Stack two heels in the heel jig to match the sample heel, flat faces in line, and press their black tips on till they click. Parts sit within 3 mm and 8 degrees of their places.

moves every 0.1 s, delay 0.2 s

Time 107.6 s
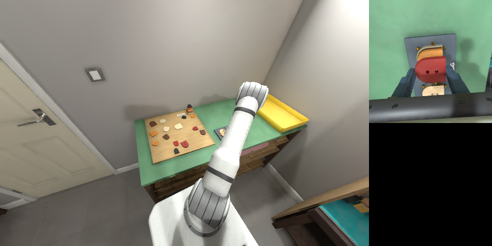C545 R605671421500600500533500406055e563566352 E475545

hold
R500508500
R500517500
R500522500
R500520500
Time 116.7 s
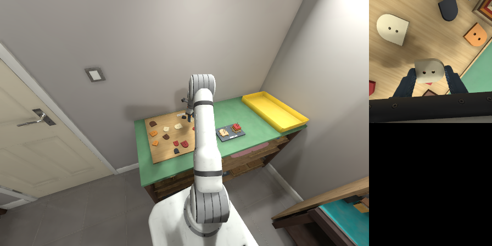C545 R518675436500600500555500584052e518560361 E475545

R548492491500482499500
R549492491500481499500
R549492491500482500500
R549492490500482500500
R548492491500482499500
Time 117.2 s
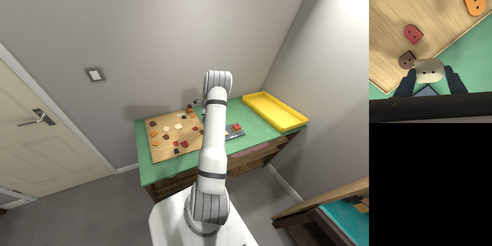C545 R544670431500600500523500597052e532556357 E475545

R548492491500482499500
R549492491499482500500
R550492491500482500500
R550493490500483500500
R548494490500486499500
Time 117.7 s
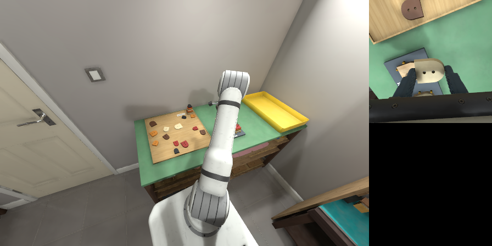C545 R570666426500600500490500599052e545555353 E475545

R545497491500490499500
R538500493500495500500
R531502495500498500500
R521503496
R513503498
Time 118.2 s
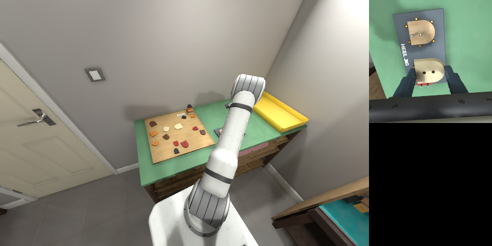C545 R594664421500600500468500595052e557558350 E475545

R506502499
hold
hold
hold
hold
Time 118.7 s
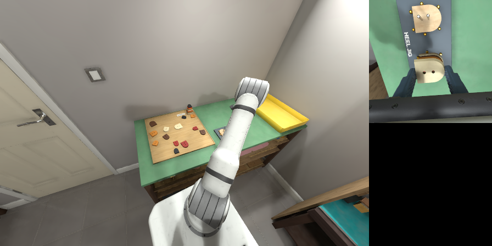C545 R601665419500600500467500594052e560560350 E475545

R504500501
R508500503
R511502504500499500500
R511503503
R509504502
R506505502
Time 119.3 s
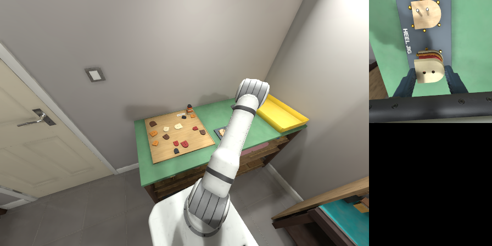C545 R604666421500600500467500594052e562562351 E475545

R503507501
R501506501
R500505500
R500505500
R500505500
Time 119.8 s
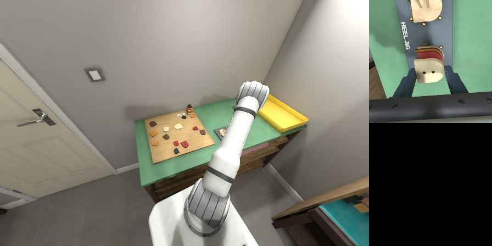C545 R607669421500600500466500594052e564565352 E475545

R500505500
hold
hold
hold
R500507500
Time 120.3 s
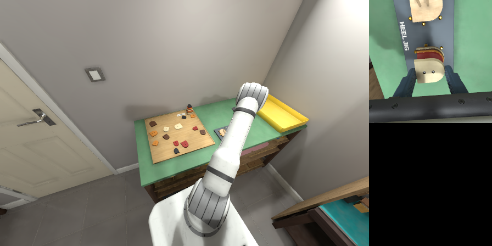C545 R607671421500600500466500594052e564567353 E475545

R500514500
R500517500
R500515500
R500510500
R500505500
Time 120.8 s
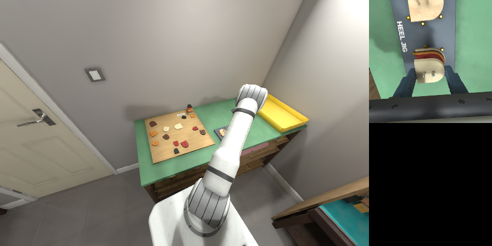C545 R607676421500600500466500594052e565569354 E475545

hold
hold
hold
R500500500500500500512
hold
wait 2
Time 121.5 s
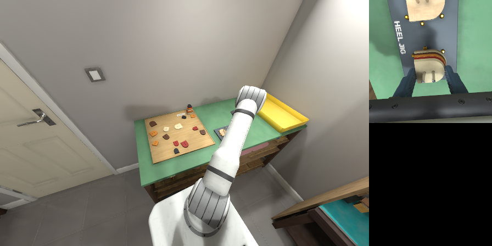C545 R607679421500600500466500594052e565571355 E475545

hold
hold
R500496500
R500490500
R497483499
R492477499
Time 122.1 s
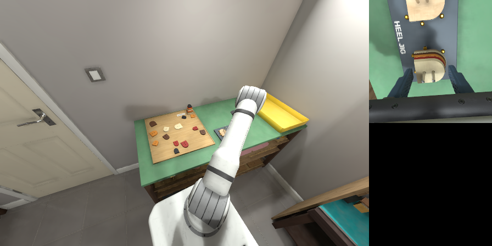C545 R607678421500600500466500594064e565571354 E475545

R483476498500501500497
R472479497
R461485495500501500500
R453491495500502500500
R449497494500503500500
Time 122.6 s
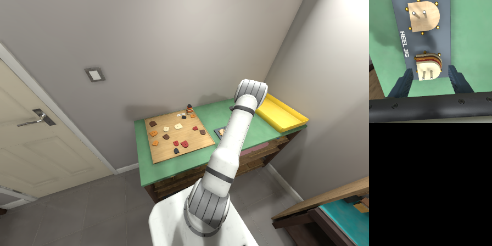C545 R599668421500600500467500595061e560561351 E475545

R448502494500503500500
R449506494499502501500
R450510494499502501500
R452515495500503500500
R454521495500503500500
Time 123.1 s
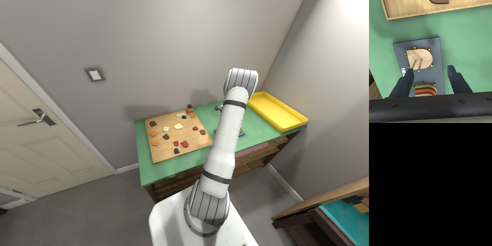C545 R573667418500600500471500596061e546551350 E475545

R457525495500502501500
R462526495500502501500
R467522496
R473517497
R480512498
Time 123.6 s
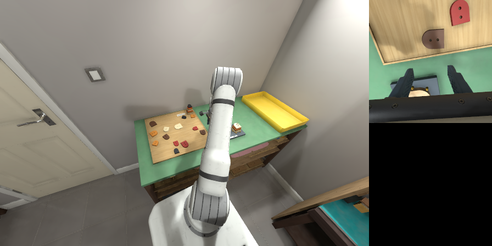C545 R549678416500600500476500597061e535552353 E475545

R486508498
R492504499
hold
hold
hold
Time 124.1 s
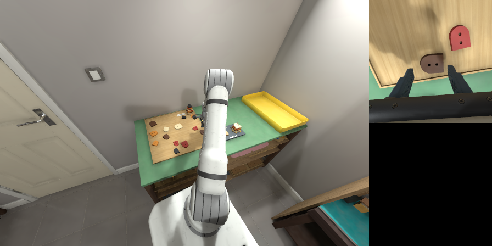C545 R539684415500600500476500597061e530554356 E475545

R500506501500501500500
R499513502
R499516502
R500514501
R500510500
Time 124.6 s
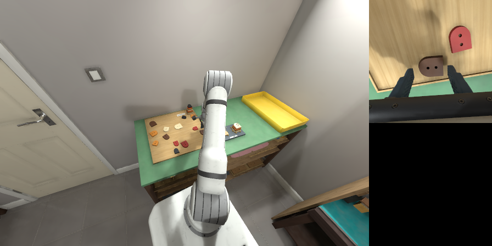C545 R539688415500600500477500597061e530556357 E475545

R500506500500501500500
hold
R500500500
R500500500500500500483
hold
hold
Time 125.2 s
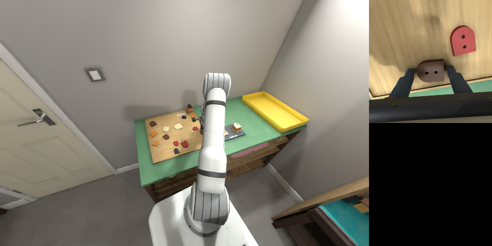C545 R539692415500600500478500598061e530559360 E475545

hold
hold
hold
hold
R500499500500500500491
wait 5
R500493499
R502486500
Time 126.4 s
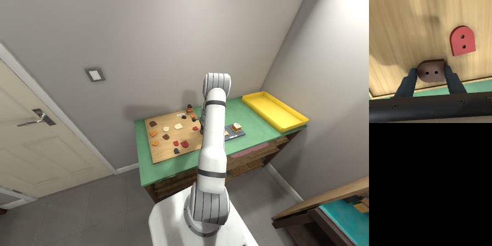C545 R539692416500600500478500598049e530559360 E475545

R508478500500501500500
R514475501500505500500
R520475502500514500500
R524478503500524500500
R523481503500530500500
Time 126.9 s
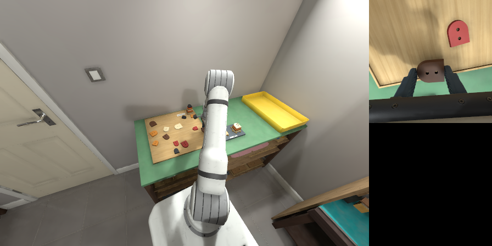C545 R542684416500600500481500598049e531554356 E475545

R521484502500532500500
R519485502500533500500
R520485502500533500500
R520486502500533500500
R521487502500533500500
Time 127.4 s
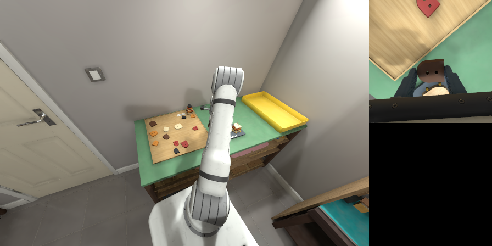C545 R553673417500600500534500594049e537550352 E475545

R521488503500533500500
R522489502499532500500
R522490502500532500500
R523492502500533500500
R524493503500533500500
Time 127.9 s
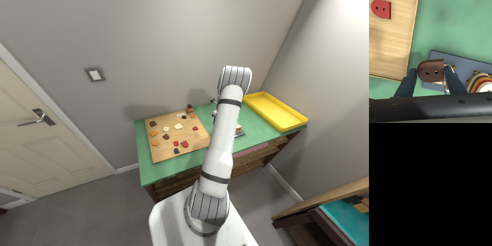C545 R565667418500600500582500557050e542550350 E475545

R524494503500533500500
R523495503500533500500
R523496502500533500500
R524497503500533500500
R525498503500533500500
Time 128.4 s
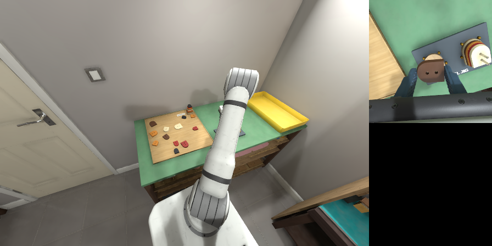C545 R577663419500600500600500499049e548551349 E475545

R525500503500533500500
R524500502500532500500
R524500502500532499500
R525501503500533499500
R527502503500533500500
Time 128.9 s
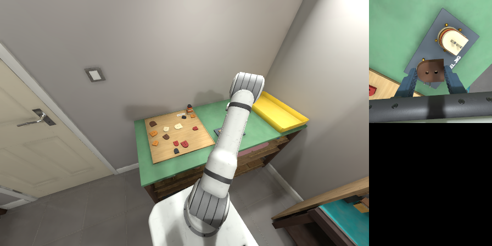C545 R590662421499600500581500442049e555556350 E475545

R529503503501530500500
R528504503501522500500
R526505503500514500500
R520505502
R513504501
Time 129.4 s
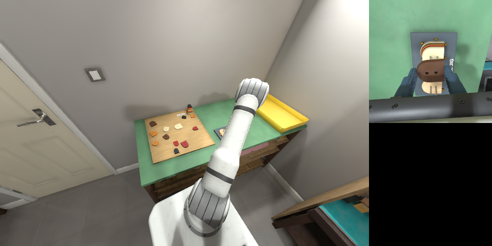C545 R605664422500600500539500408049e562563351 E475545

R506502500
R502500500
hold
R499499500500501500500
hold
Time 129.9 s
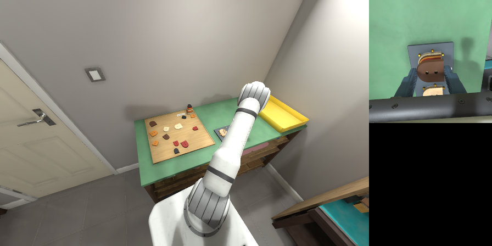C545 R611665423500600500534500406049e566567352 E475545

R500500500500500500500
R500500500
R497500499
R493500498
R491501497500501500500
R490503496
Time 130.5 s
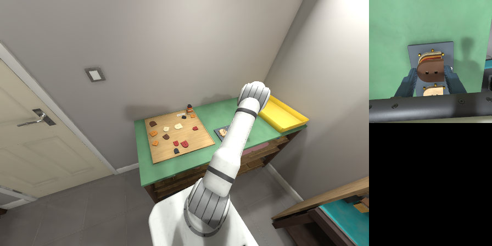C545 R610665422500600500533500406049e565567352 E475545

R492504497
R494504498
R497505499
R499506500
R500506500
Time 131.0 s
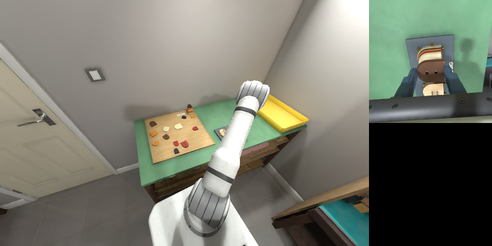C545 R606667421500600500532500405049e563564352 E475545

R500505500
R500505499
R500505499
hold
R500501500
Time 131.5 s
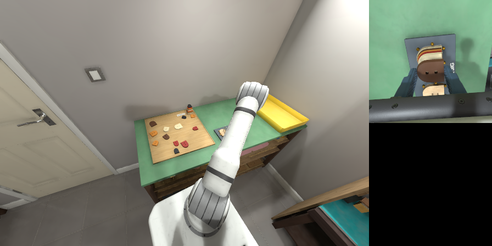C545 R606670421500600500532500405049e564566352 E475545

hold
hold
R500509500
R500518500
R500516500
R500507500
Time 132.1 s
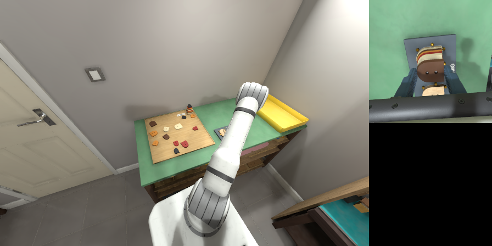C545 R606672421500600500532500405049e564567353 E475545

hold
hold
hold
R500500500500500500512
hold
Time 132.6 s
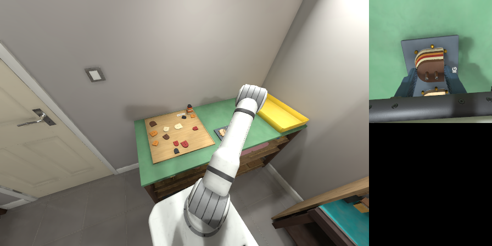C545 R606677421500600500532500405049e565569354 E475545

hold
hold
R500496500
R500489500
R496482499
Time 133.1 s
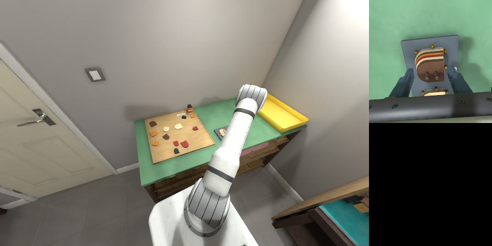C545 R606677421500600500532500405061e565569354 E475545

R489478497
R478479495500501500497
R466484493500502500500
R455490491500503500500
R449496490500505500500
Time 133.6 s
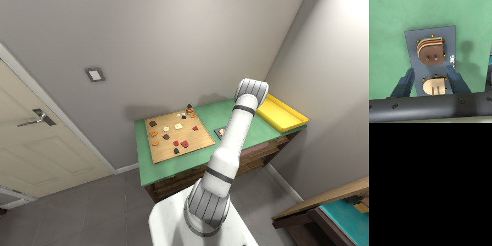C545 R599667420500600500531500405058e561562351 E475545

R446500489500506500500
R446503489500506501500
R446504488500507501500
R446505488499507500500
R446505489499507500500
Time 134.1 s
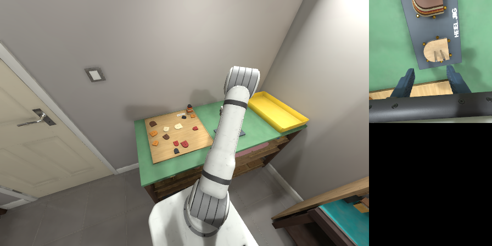C545 R572666414500600501522500402058e547549348 E475545

R446506489500507501500
R447506489500507501500
R447506489500507500500
R446507489500507500500
R446507488500507501500
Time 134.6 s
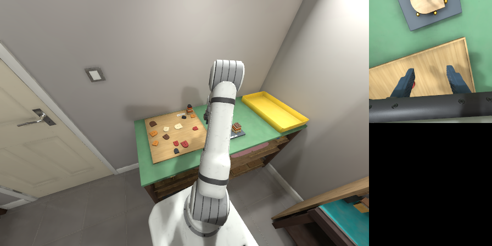C545 R542669409500600500509500400058e532544346 E475545

R447506488500507501500
R447506489500506501500
R446507489500506501500
R446507489500507500500
R446507488500507500500
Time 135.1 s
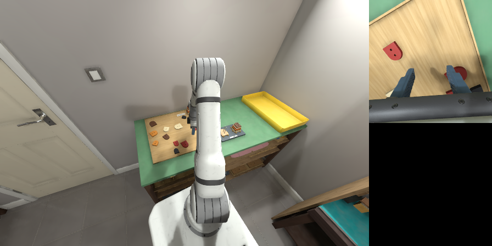C545 R514673403500600500496500400058e517542345 E475545

R446507489500507501500
R447507489500507501500
R447506489500507501500
R446506488500507501500
R446507489500506500500
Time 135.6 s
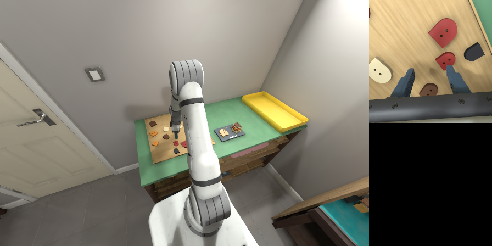C545 R485677397500600500483500401058e501543345 E475545

R448508489500505500500
R451508490500504501500
R458508491500503501500
R466508493
R475507494
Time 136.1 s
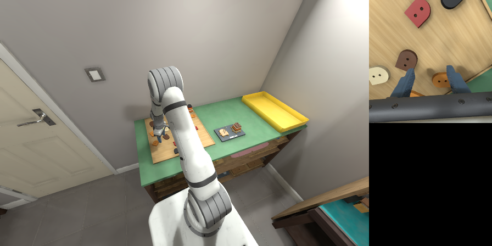C545 R457681392500600500473500404058e484548343 E475545

R483505496
R491503498
hold
R499500500
hold
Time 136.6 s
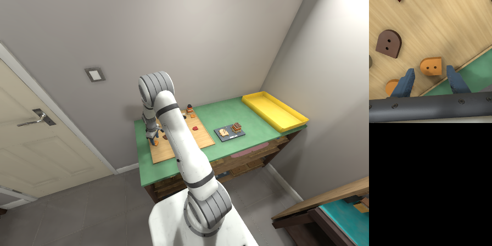C545 R447684390500600500472500404058e477551342 E475545

hold
R498506500
R497513500500501500500
R497516500
R498514500
R499509500
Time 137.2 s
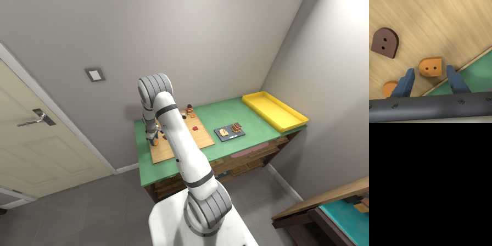C545 R446688390500600500472500404058e476553343 E475545

R500506500
hold
hold
R500499500500500500483
hold
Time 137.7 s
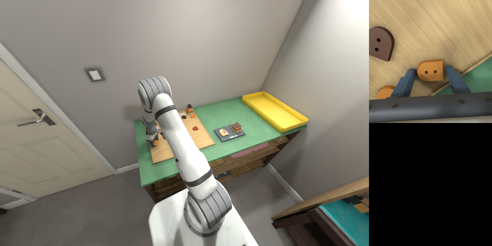C545 R445692390500600500472500404058e474557345 E475545

R500500500
hold
hold
R500500500500500500492
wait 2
R500493500
R502486500
R509483501
